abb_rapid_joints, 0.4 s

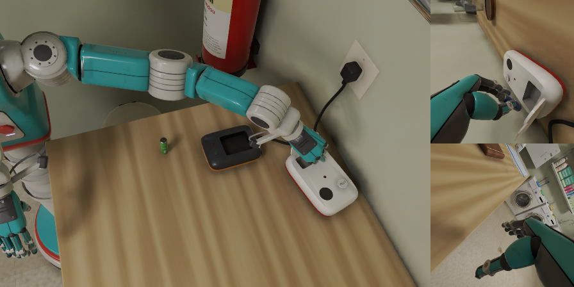R joints 112 8 -93 114 -113 93 -74, 317 58 73, 0 0 -100, 100 0 0, 63, tips 10 -8 81, 14 69 82, 3 70 83, -8 70 80, -19 69 68. L joints 69 73 -34 45 45 -55 -31, 331 592 79, -17 60 -78, -97 -26 1, 8, tips 11 -22 82, 14 -40 83, 1 -40 83, -7 -27 44, -14 -26 40. Torso joints 277. Camera 570 260 678, -45 22 -86, 33 94 7
T_ROB_R: MoveAbsJ [112.0,7.7,-93.5,113.5,-112.7,92.9,-74.1], vmax, fine, tool0;
T_ROB_R: g_MoveTo 63.4;
T_ROB_R: Set_thumb [9.8,-7.6,81.3];
T_ROB_R: Set_index [13.9,69.4,82.1];
T_ROB_R: Set_middle [2.6,69.8,82.7];
T_ROB_R: Set_ring [-8.3,70.1,80.3];
T_ROB_R: Set_little [-18.6,68.6,67.6];
T_ROB_L: MoveAbsJ [68.6,73.4,-33.9,44.8,45.4,-55.3,-30.5], vmax, fine, tool0;
T_ROB_L: g_MoveTo 8.0;
T_ROB_L: Set_thumb [10.9,-22.3,82.4];
T_ROB_L: Set_index [14.2,-40.3,83.1];
T_ROB_L: Set_middle [1.4,-40.2,83.2];
T_ROB_L: Set_ring [-6.5,-26.6,43.8];
T_ROB_L: Set_little [-14.4,-25.5,39.7];
Set_torso [276.6];

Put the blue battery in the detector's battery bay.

T_ROB_L: MoveAbsJ [67.4,73.7,-33.7,45.0,46.3,-54.7,-30.1], vmax, fine, tool0;
T_ROB_L: g_MoveTo 0.0;
T_ROB_L: Set_thumb [9.7,-29.8,80.2];
T_ROB_L: Set_index [13.4,-39.6,82.3];
T_ROB_L: Set_middle [2.3,-34.2,80.7];
T_ROB_L: Set_ring [-5.8,-26.6,43.5];
T_ROB_L: Set_little [-14.2,-25.5,39.9];
